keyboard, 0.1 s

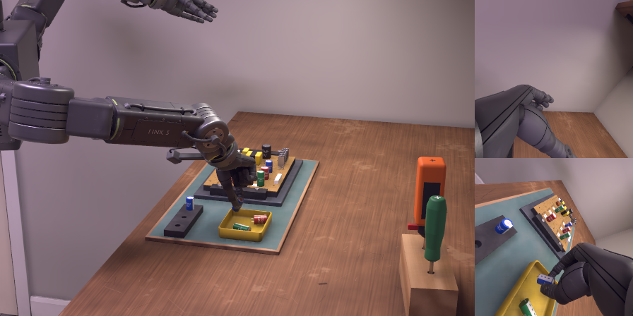R 3 596 1409, 25 97 -8, 30 0 95, 5, tips 15 27 104, 13 50 105, 5 38 52, -9 36 47, -18 35 43. L -71 324 1933, 86 45 -25, -24 -7 -97, 81, tips 13 10 103, 18 -89 104, 3 -89 105, -11 -90 102, -24 -88 86. Camera 1480, 0 34 94, 100 0 0

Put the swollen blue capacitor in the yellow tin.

R> x5
